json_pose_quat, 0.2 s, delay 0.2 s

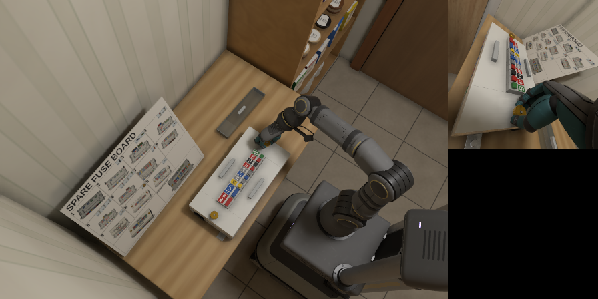R 401 -24 74, 0 0 -100, 62 79 0, 16, tips 13 23 104, 20 51 105, 4 53 105. Base. Camera 252 487 1290, 19 -31 -93, -81 -58 3
{"arm": {"position": [0.401, -0.024, 0.074], "rotation": [0.001, 0.326, 0.945, -0.001], "gripper": 0.016, "thumb": [0.013, 0.023, 0.104], "index": [0.020, 0.051, 0.105], "middle": [0.004, 0.053, 0.105]}, "base": [0.000, 0.000, 0.000]}

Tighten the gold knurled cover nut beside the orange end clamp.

{"arm": {"rotation": [0.000, 0.451, 0.893, -0.002], "gripper": 0.001, "thumb": [0.016, 0.054, 0.090], "index": [0.017, 0.035, 0.098], "middle": [0.005, 0.037, 0.097]}}
